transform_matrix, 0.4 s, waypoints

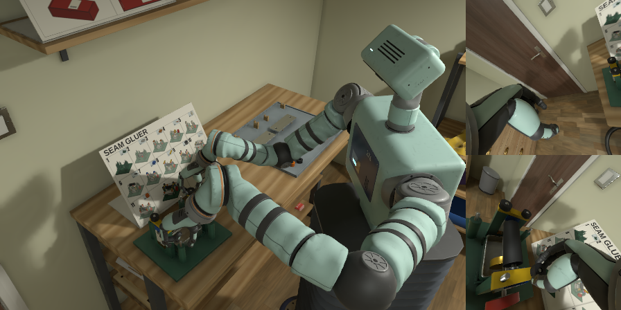R 563 -138 159, -1 0 -100, 100 -2 -1, 17, tips 12 24 104, 21 53 105, 6 55 105. L 558 233 347, 0 0 -100, -100 0 0, 21, tips 13 -16 104, 13 -62 105, 5 -37 62. Base. Camera 463 763 992, -3 -79 -61, -100 4 0
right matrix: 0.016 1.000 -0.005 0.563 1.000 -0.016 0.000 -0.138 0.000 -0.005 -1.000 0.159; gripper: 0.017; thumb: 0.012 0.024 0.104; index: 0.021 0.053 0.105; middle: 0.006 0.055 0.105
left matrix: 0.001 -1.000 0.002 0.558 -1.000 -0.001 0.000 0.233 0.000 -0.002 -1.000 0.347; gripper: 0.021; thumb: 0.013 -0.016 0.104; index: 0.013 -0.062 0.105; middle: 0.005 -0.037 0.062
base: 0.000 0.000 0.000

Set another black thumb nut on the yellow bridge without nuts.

right matrix: 0.687 0.727 -0.004 0.563 0.727 -0.687 0.005 -0.137 0.001 -0.006 -1.000 0.157; gripper: 0.003; thumb: 0.016 0.044 0.097; index: 0.018 0.043 0.102; middle: 0.005 0.044 0.101
left matrix: 0.001 -1.000 0.003 0.558 -1.000 -0.001 0.000 0.233 0.000 -0.003 -1.000 0.347
